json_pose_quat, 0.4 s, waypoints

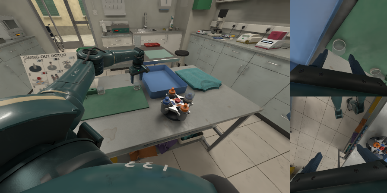R 370 -190 332, 0 0 -100, 0 100 0, 110. L 591 474 92, 5 18 -98, -96 29 0, 66. Base. Head 35 41. Camera 98 48 487, 62 43 -66, 57 -82 0
{"right": {"position": [0.370, -0.190, 0.332], "rotation": [0.000, 0.000, -1.000, 0.000], "gripper": 0.110}, "left": {"position": [0.591, 0.474, 0.092], "rotation": [0.073, -0.593, 0.800, 0.056], "gripper": 0.066}, "base": [0.000, 0.000, 0.000], "head": [0.610, 0.714]}

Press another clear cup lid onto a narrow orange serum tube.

{"left": {"position": [0.592, 0.474, 0.085], "rotation": [0.073, -0.594, 0.800, 0.052]}, "head": [0.609, 0.714]}
